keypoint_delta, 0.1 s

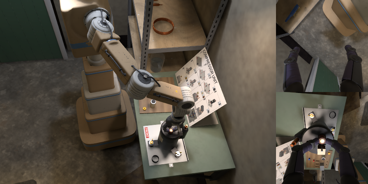R 215 1143 515, -3 100 0, -99 -3 -14, 14, tips 0 -15 144, 0 15 146. L -271 1454 1390, 5 100 8, -49 9 -87, 126, tips 0 74 146, 0 -73 147. Base. Camera 2181, 3 84 55, 100 -4 0

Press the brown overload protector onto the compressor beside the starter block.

R500504500487499498514500502t500535476i500449459 L500500500499500500499500500t500501500i500500500 B500500500
